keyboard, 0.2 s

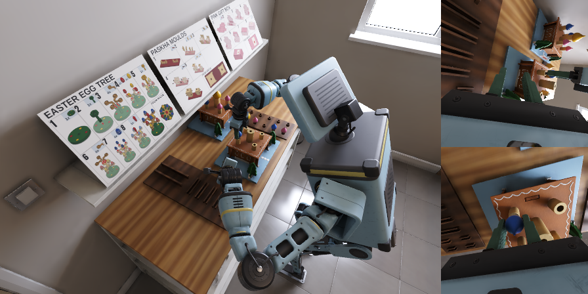R 82 846 865, 0 100 0, 51 0 86, 33. L 1 836 643, -14 66 74, 37 -66 65, 33. Base. Camera 1858, -1 74 68, 100 1 0

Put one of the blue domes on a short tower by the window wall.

R> f5 x3
